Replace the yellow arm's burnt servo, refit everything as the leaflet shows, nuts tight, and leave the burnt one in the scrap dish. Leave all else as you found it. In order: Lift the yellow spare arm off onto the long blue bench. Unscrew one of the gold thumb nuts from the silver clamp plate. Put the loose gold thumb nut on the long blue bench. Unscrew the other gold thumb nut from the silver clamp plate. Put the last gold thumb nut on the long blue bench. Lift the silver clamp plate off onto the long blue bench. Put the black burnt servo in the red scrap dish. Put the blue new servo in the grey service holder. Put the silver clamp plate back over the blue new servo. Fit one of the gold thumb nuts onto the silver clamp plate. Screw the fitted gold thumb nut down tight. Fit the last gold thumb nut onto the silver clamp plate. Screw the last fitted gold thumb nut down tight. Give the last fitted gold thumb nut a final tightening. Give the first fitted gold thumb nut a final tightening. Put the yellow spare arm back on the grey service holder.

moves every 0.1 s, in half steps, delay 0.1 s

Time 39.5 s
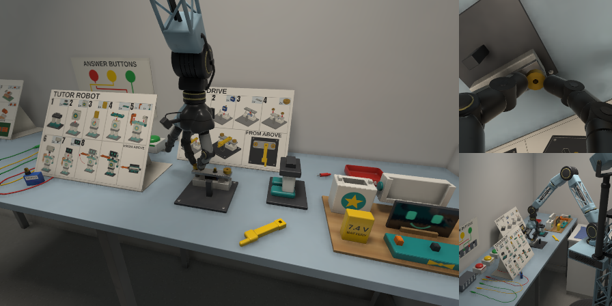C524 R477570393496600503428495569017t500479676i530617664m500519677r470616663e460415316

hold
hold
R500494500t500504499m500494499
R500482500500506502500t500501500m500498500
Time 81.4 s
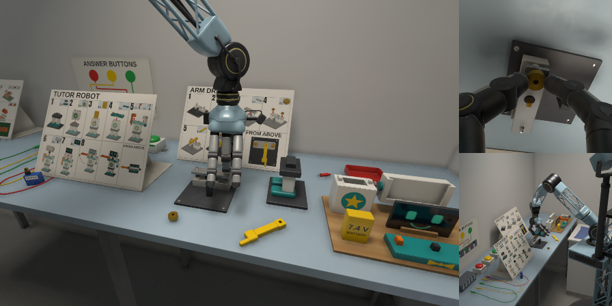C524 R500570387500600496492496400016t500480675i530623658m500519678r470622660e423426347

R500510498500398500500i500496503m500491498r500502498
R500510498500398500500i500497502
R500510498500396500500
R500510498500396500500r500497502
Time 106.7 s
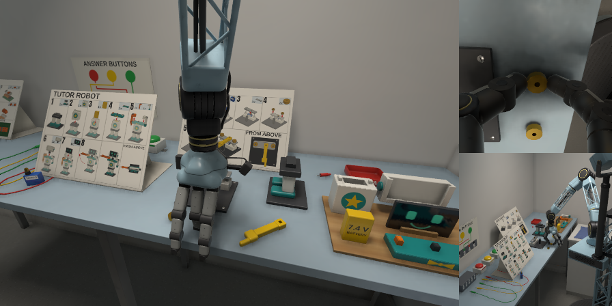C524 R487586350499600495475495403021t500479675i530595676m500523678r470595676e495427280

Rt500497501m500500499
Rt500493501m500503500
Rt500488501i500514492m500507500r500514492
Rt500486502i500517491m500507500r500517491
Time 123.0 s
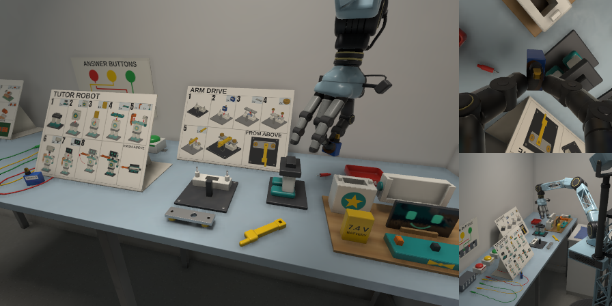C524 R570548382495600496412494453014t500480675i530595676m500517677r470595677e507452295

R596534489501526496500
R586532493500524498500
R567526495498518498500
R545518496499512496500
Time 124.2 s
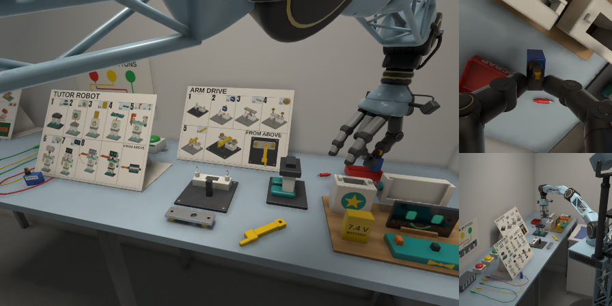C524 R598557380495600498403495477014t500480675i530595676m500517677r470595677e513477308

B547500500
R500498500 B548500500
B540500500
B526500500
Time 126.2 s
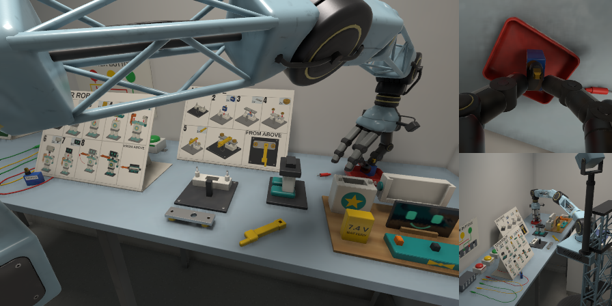C524 R613576403495600497403495477014t500480675i530595676m500517677r470595677e527490334

R500520500
R500514500
R500508498
hold
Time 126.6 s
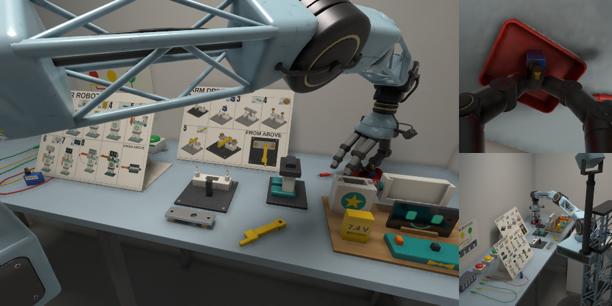C524 R613580404495600497403495477014t500480675i530595676m500517677r470595677e527492334

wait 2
Rt500512496m500482493
Rt500504499m500494498
Rt500499500m500501500
hold
Rt500499500
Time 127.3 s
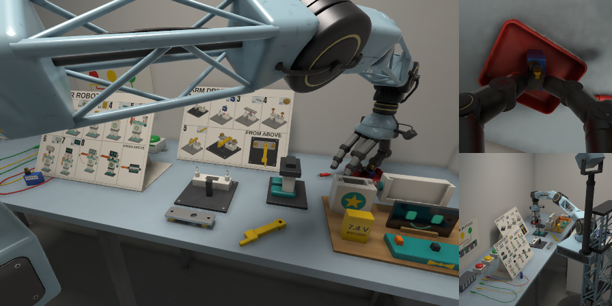C524 R613580403495600498403495477016t500479676i530595676m500518678r470595677e527492334

Rm500500499
Rt500497500m500502500
Rt500493500i500510495m500508500r500510495
Rt500491500i500517491m500509501r500517491
Rt500495500i500517490m500506500r500521487
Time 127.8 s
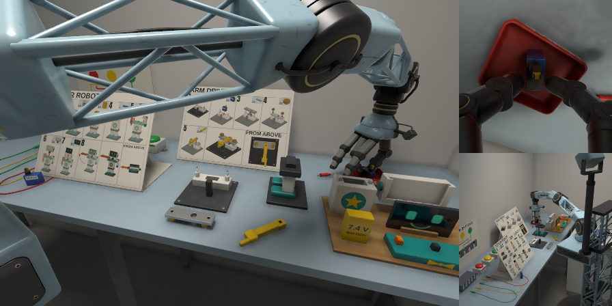C524 R613580403495600497403495477023t500475676i530597675m500521678r470597676e527492334

Ri500516489r500518487
Ri500513490r500510492
Ri500510492r500507494
Rr500504496
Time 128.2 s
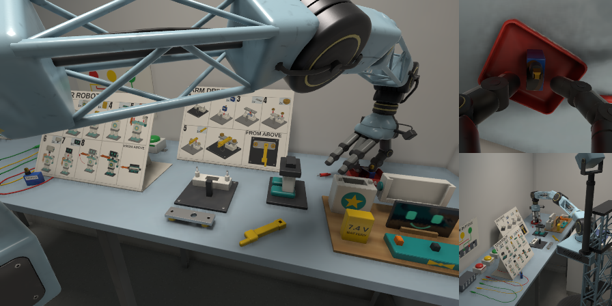C524 R613580403495600497403495477034t500470676i530621660m500527678r470620661e527492334

Rr500503497
Rr500502498
R500496500i500501499
R500478500
R500456500
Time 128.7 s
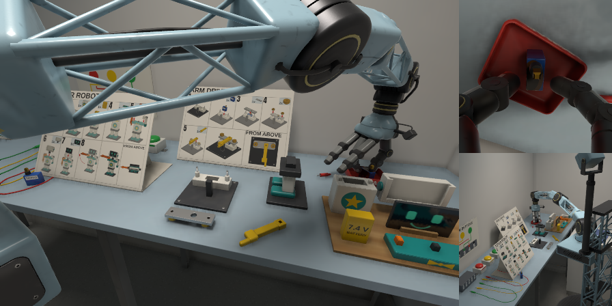C524 R613580403495600497403495477034t500470676i530624658m500527678r470624657e527492334

R498428500
R496410499
R480404497500496500500
R460410497500492500500
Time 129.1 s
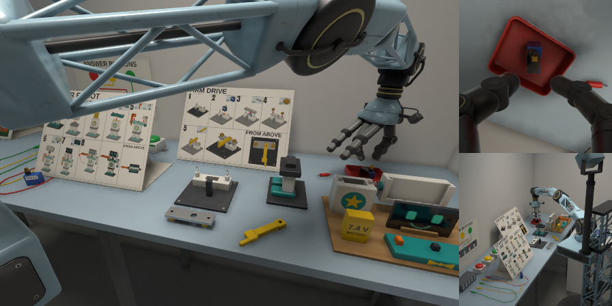C524 R613566403496600498403495477034t500470676i530625657m500527678r470624657e526485333

R440434494500488500500e493398447
R430462493500484502500
R422480492500482502500
R411486490500480502500
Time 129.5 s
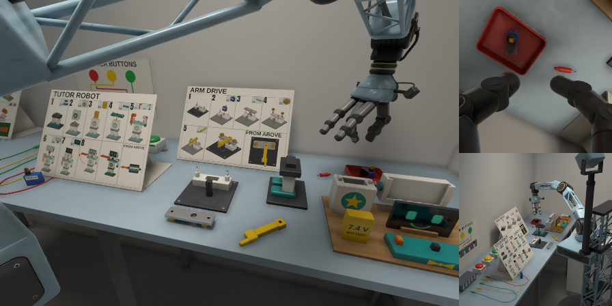C524 R602552402496600497405496469034t500470676i530625657m500527678r470624657e524464323

R399492488502478502500
R395498488502478502500
R393498488500476502500
R390498489499476504500
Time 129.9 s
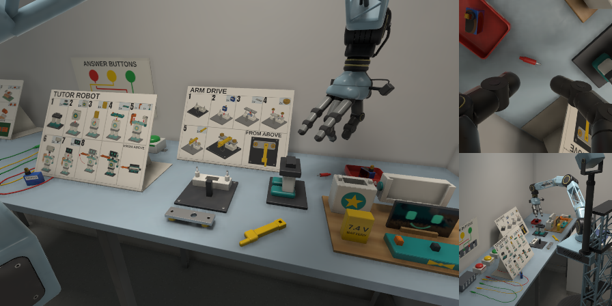C524 R581551400497600497411496454034t500470676i530625657m500527678r470624657e519446313

R390498489499476504500
R392500490500476502500e474454470
R390500489500476502500e473456474
R390500489499476504500
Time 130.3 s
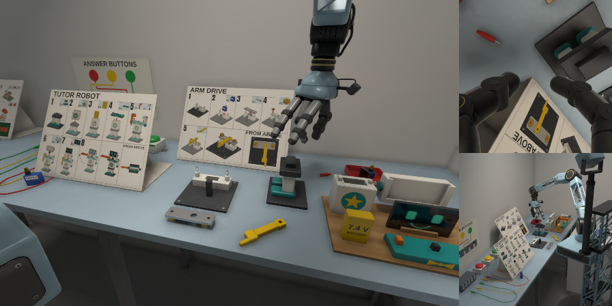C524 R558551398498600496421496439034t500470676i530625657m500527678r470624657e512433306

R393498488499476504500
R391498487500476502500
R392498490500476502500
R398500490500478502500
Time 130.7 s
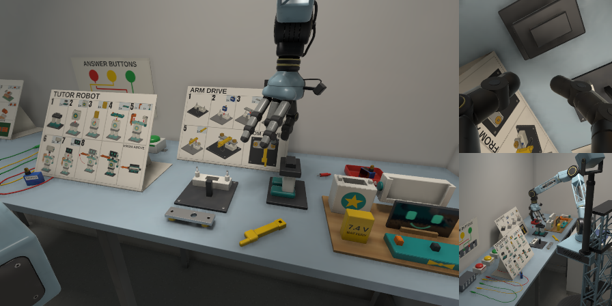C524 R535551395498600496433496426034t500470676i530625657m500527678r470624657e505424303

R410500492499480504500
R430500493499486504500
R454500496500490502500
R478500499
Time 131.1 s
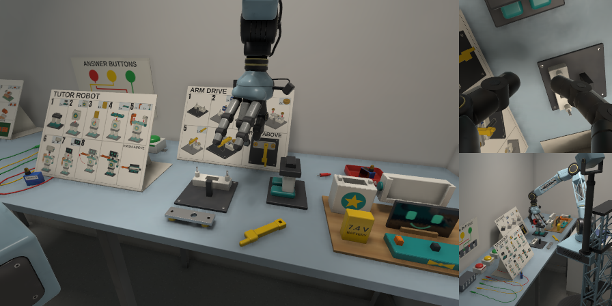C524 R516551393498600496444495417034t500470676i530625657m500527678r470624657e499417302

hold
hold
hold
hold
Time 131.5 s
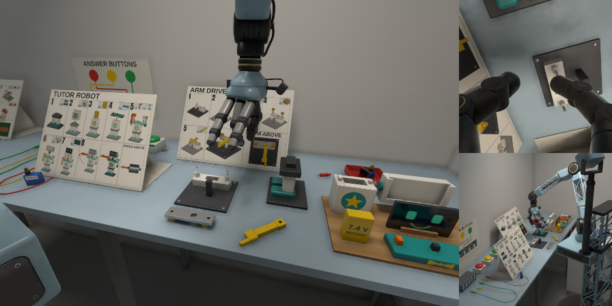C524 R513551393498600496446495416034t500470676i530625657m500527678r470624657e498417302

B499500500
B490500500
B474500500
B459500500
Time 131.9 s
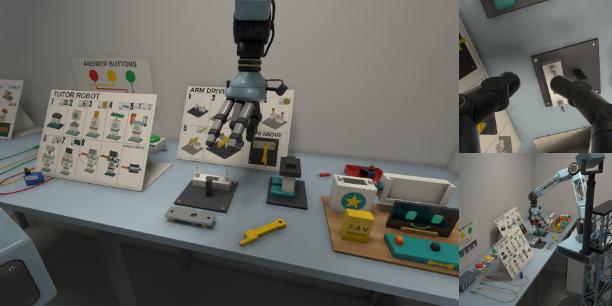C524 R511551391497600495446494416034t500470676i530625657m500527678r470624657e497417300

B452500501
B453500501
B461500500
B476500500
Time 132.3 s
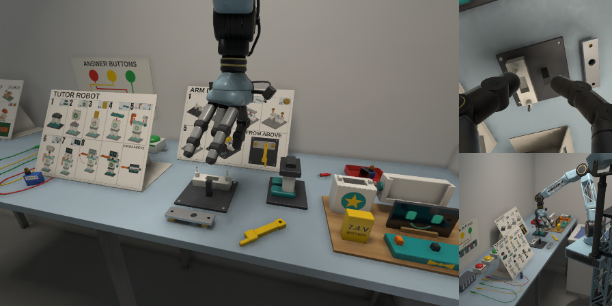C524 R502550376497600496446495416034t500470676i530625657m500527678r470624657e488417285

hold
hold
hold
hold
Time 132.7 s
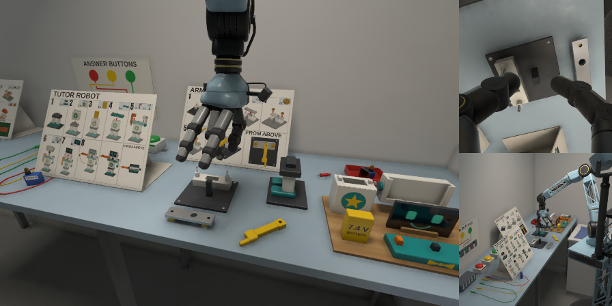C524 R499551371497600496446495416034t500470676i530625657m500527678r470624657e484417280

hold
hold
R480502501500496500500
R455502502500492500500
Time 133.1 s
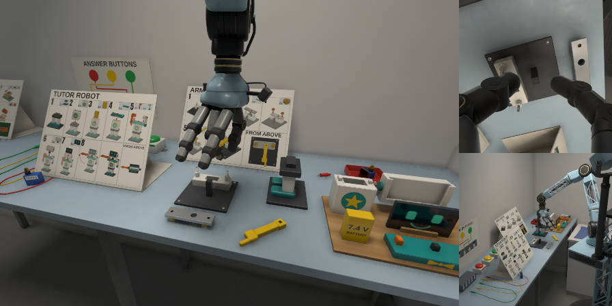C524 R499551371497600496446495416034t500470676i530625657m500527678r470624657e484417280

R429504503500488500500
R411506504500486500500
R397508504500482500500
R393508504500480500500
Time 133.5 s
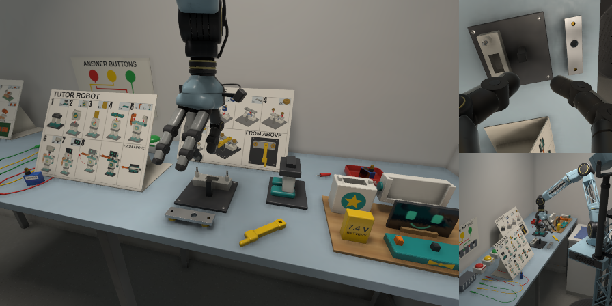C524 R485552372498600496453495412034t500470676i530625657m500527678r470624657e480414282

R391508504500482500500
R390508506500482502500
R390508506500482502500
R392508506500480502500
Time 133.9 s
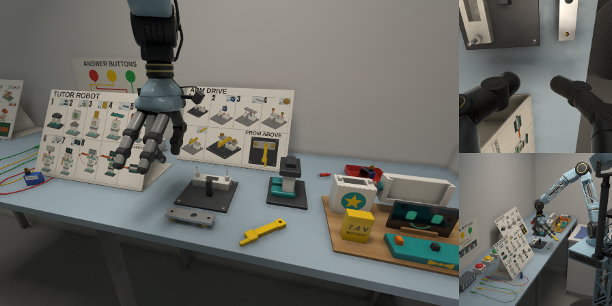C524 R462553373499600495465495406034t500470676i530625657m500527678r470624657e473410288

R392506508500482502500
R391506512500482502500
R393508516500482502500
R393508518500482500500
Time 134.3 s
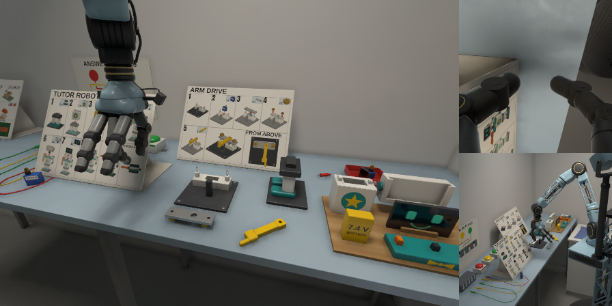C524 R436555375499600495480495402034t500470676i530625657m500527678r470624657e467409296

R392506520500482500500
R392506520500482502500
R394506522500482502500
R394506524500484502500
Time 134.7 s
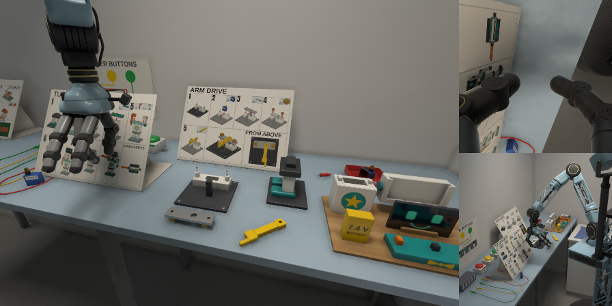C524 R413557380500600495493495400034t500470676i530625657m500527678r470624657e460411308

R392504524500482500500
R394506524500482500500
R394504526502484502500
R394506526502484502500
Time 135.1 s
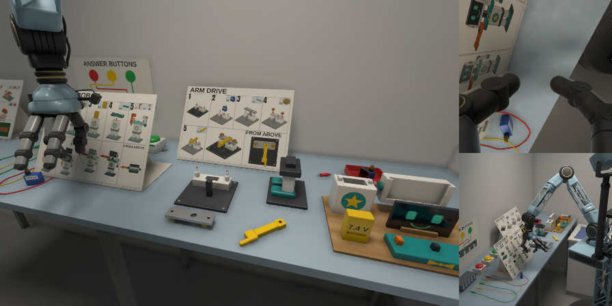C524 R390558385501600494506494400034t500470676i530625657m500527678r470624657e452415322

R396504526502482500500e457532563
R396506526500482500500e455534565
R396508526500484502500
R396510526502484502500
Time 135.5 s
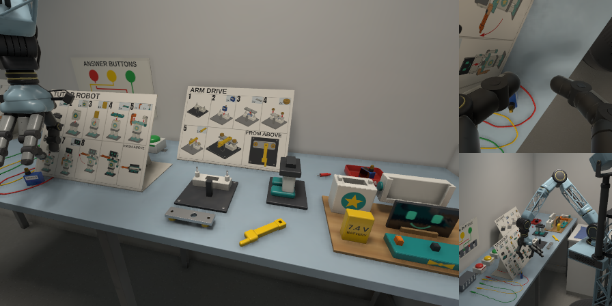C524 R368559391502600494519494402034t500470676i530625657m500527678r470624657e442421336

R406520524502486500500
R421530520502488500500
R450538513502492502500
R477536505502496502500
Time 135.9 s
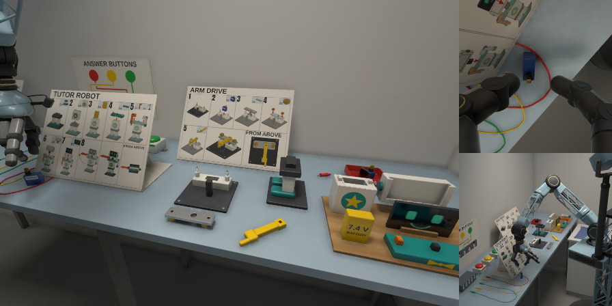C524 R351563395502600495528494404034t500470676i530625657m500527678r470624657e430429348

R496520501
hold
R500500498500500500500
hold
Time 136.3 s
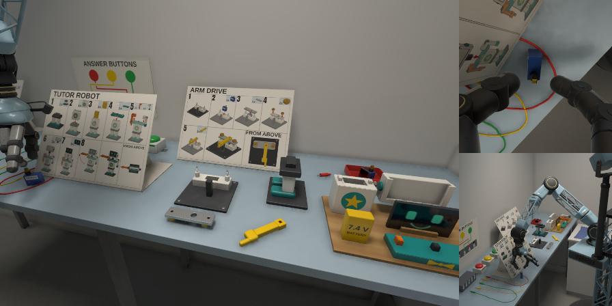C524 R348568396501600495529495405034t500470676i530625657m500527678r470624657e428432352

R502502500
R510516501500502500500
R516532502500506500500
R512544502
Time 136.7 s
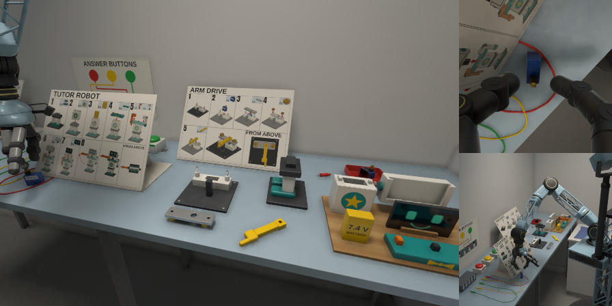C524 R349571396502600495528494404034t500470676i530625657m500527678r470624657e428433352

R504544501
R500538500
R502530500
R502516500
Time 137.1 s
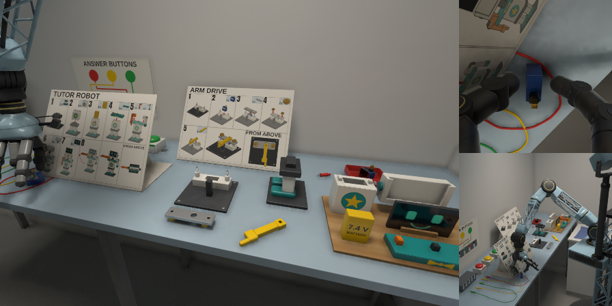C524 R350580397501600494527494404034t500470676i530625657m500527678r470624657e427437356

R500504500
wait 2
Rt500501500m500499500
Rt500505500m500496500
Rt500508500m500492500
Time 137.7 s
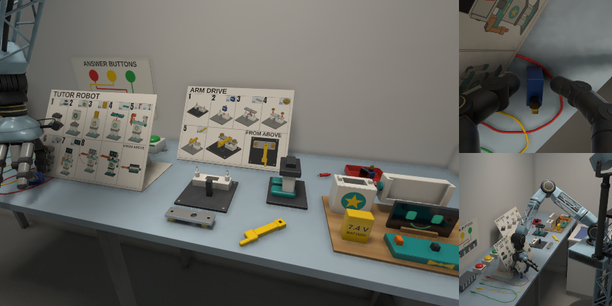C524 R350581397501600495527495404034t500470676i530625657m500527678r470624657e427438357

Rt500511500m500490500
Rt500502499i500499501m500497499
Rt500508497i500495504m500489496r500496504
Rt500513495i500493506m500481492r500493505
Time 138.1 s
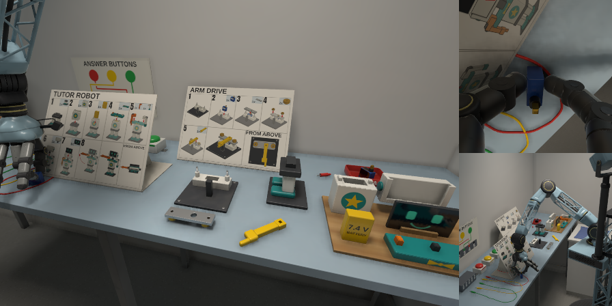C524 R350581397501600495527495404018t500478675i530624657m500519677r470624657e427438357

Rt500517494i500492506m500476490r500493506
Ri500492506m500478491r500492506
Ri500492506r500492506
Ri500492505m500477490r500492505
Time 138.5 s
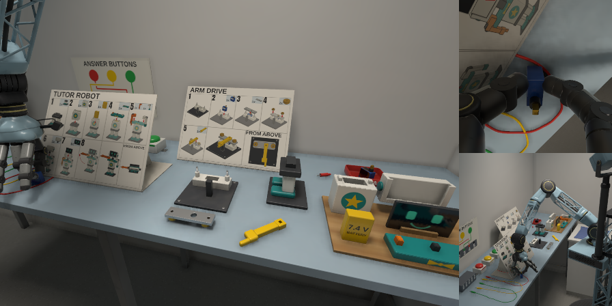C524 R350581397501600495527495404014t500480675i530616664m500518677r470617663e427438357

Rt500514494i500492505r500492505
Ri500492505r500492505
Ri500492505r500492505
Ri500492505r500492505
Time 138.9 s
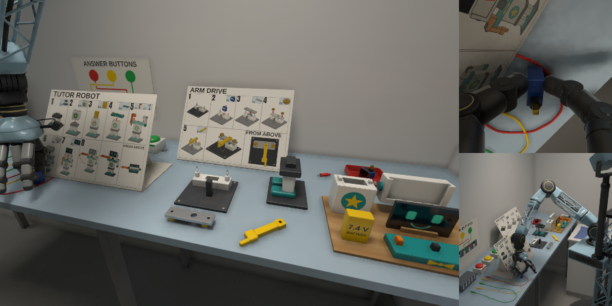C524 R350581397501600495527495404014t500480675i530605671m500518677r470605671e427438357

Ri500493504r500492504
R500498500
R500488500
R500474500i500499500r500498501
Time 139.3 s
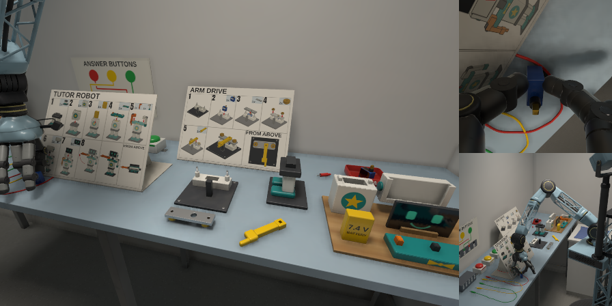C524 R350581397501600495527495404014t500480675i530597676m500518677r470597675e427438357

R500454498
R500438498
R502440500i500498500r500499500e513474476
R500454500e513482482
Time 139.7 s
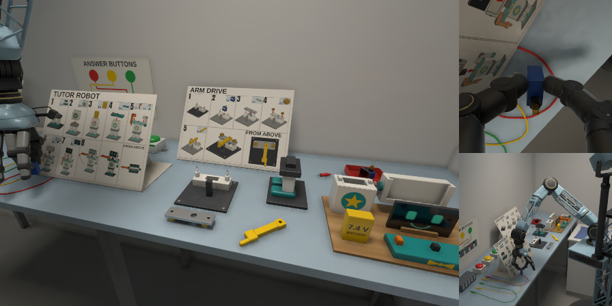C524 R350570397501600495527495404014t500480675i530596676m500518677r470595676e428433353

R500476500
hold
hold
hold
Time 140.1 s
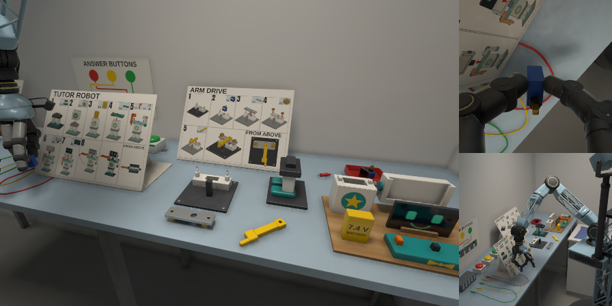C524 R350566397501600495527495404014t500480675i530594676m500518677r470594676e430431350

R517492494500508500500
R538482485500518500500
R566472475500530500500
R583472469500540500500
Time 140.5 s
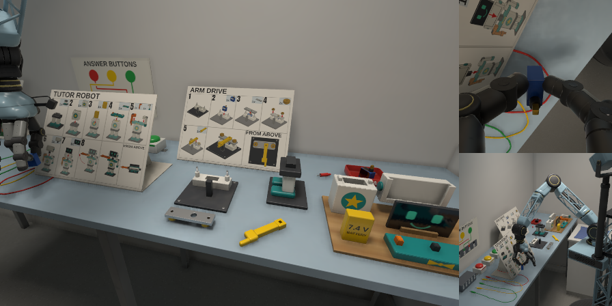C524 R355563395501600495518495402014t500480675i530594676m500518677r470594676e432428347

R595476466500550500500
R602480465500558500500
R605486466498562500500
R606492464498564500500
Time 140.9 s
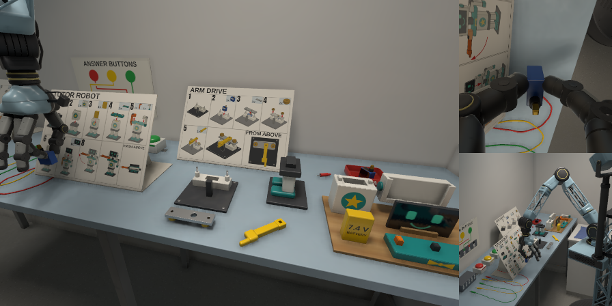C524 R375559387499600496479496402014t500480675i530594676m500518677r470594676e439416332

R605496466498566500500
R605498466500566500500
R605498466500566500500
R605498466498566500500
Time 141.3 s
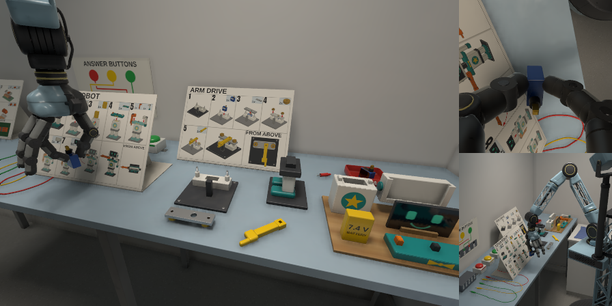C524 R398558380496600497436495424014t500480675i530594676m500518677r470594676e444407316

R605498466498566500500
R605498466498566498500
R605498466500566498500
R605498466500566498500
